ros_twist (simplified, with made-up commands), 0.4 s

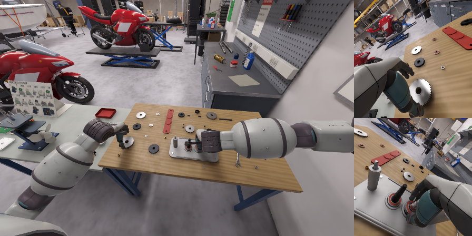R 569 -74 45, 0 0 -100, 100 0 0, 39, tips 20 25 153, 33 84 154, 9 84 155. L 560 401 51, 1 0 -100, -96 -29 -1, 98, tips 21 1 153, 34 -117 154, 9 -118 154. Base. Camera 157 10 670, 71 9 -70, 12 -99 0

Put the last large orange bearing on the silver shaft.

right_twist: {linear: {x: 0.000, y: 0.000, z: -0.013}, angular: {x: 0.00, y: 0.00, z: 0.00}}
right_gripper: {position: 0.025}
right_thumb: {thumb_x: 0.000, thumb_y: 0.000, thumb_z: 0.000}
right_index: {index_x: 0.000, index_y: 0.000, index_z: 0.000}
right_middle: {middle_x: 0.000, middle_y: 0.000, middle_z: 0.000}
left_twist: {linear: {x: 0.000, y: 0.000, z: 0.000}, angular: {x: 0.00, y: 0.00, z: 0.00}}
left_gripper: {position: 0.098}
left_thumb: {thumb_x: 0.000, thumb_y: 0.000, thumb_z: 0.000}
left_index: {index_x: 0.000, index_y: 0.000, index_z: 0.000}
left_middle: {middle_x: 0.000, middle_y: 0.000, middle_z: 0.000}
cmd_vel: {linear: {x: 0.000, y: 0.000}, angular: {z: 0.000}}
